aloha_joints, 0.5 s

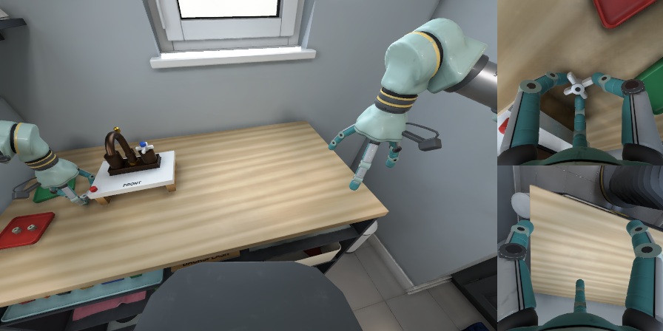R joints 105 54 -83 110 -124 132 100, 439 -282 202, 0 0 -100, 0 100 0, 142, tips 0 -82 147, 71 41 147, -71 41 147. L joints 92 68 -101 70 -112 96 70, 486 554 16, 1 -5 -100, -13 99 -5, 42, tips 0 30 147, 25 -15 147, -25 -15 146. Torso joints 312. Base. Camera 107 0 511, 72 -1 -69, -1 -100 0
[1.603, 1.187, -1.771, 1.226, -1.960, 1.678, 1.218, 0.30, 0.000, 0.030, 0.147, 0.025, -0.015, 0.147, -0.025, -0.015, 0.146, 1.830, 0.940, -1.443, 1.916, -2.156, 2.312, 1.742, 1.00, 0.000, -0.082, 0.147, 0.071, 0.041, 0.147, -0.071, 0.041, 0.147, 0.312, 0.000, 0.000, 0.000]

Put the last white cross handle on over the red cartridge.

[1.651, 1.189, -1.779, 1.234, -1.982, 1.734, 1.182, 0.16, 0.000, 0.021, 0.145, 0.017, -0.008, 0.144, -0.019, -0.008, 0.144, 1.830, 0.941, -1.443, 1.916, -2.156, 2.312, 1.742, 1.00, 0.000, -0.082, 0.147, 0.071, 0.041, 0.147, -0.071, 0.041, 0.147, 0.312, 0.000, 0.000, 0.000]
